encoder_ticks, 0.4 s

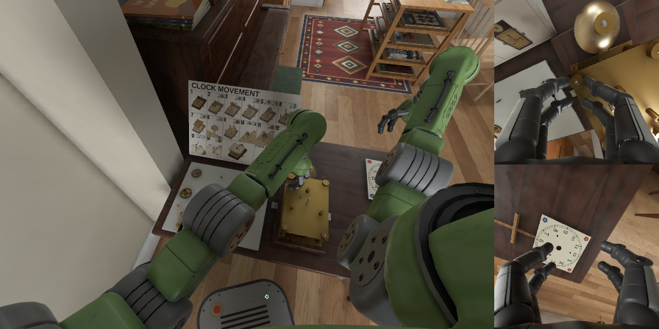R joints 46 29 64 17 55 -141 9, 461 -594 204, 0 0 -100, 100 0 0, 69, tips 18 -43 146, 18 43 147, -18 43 147, -18 -43 147. L joints -51 30 60 2 38 -114 129, 436 -237 114, 0 0 -100, -76 -65 0, 17, tips 19 16 147, 18 -17 147, -18 -14 146, -18 15 146. Torso joints 688. Base. Camera 103 -19 744, 55 -12 -82, -21 -98 0
2573,2373,2772,2246,2674,440,2149,69,18,-43,146,18,43,147,-18,43,147,-18,-43,147,1471,2392,2734,2076,2475,753,3513,17,19,16,147,18,-17,147,-18,-14,146,-18,15,146,688,0,0,2048

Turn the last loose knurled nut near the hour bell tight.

2573,2374,2772,2246,2674,440,2149,69,18,-43,146,18,43,147,-18,43,147,-18,-44,147,1489,2410,2655,2166,2500,712,2928,1,19,-2,139,18,9,135,-18,8,136,-18,-7,136,688,0,0,2048
